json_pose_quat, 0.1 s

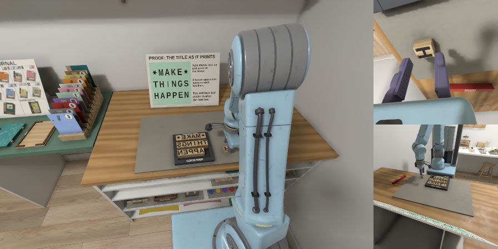R 422 -55 60, 0 1 -100, 100 0 0, 37. Camera 20 175 620, 68 -8 -72, -12 -99 0
{"arm": {"position": [0.422, -0.055, 0.060], "rotation": [0.001, -0.707, -0.708, -0.004], "gripper": 0.037}}

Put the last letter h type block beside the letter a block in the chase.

{"arm": {"position": [0.422, -0.055, 0.055], "rotation": [0.000, -0.705, -0.710, -0.004]}}
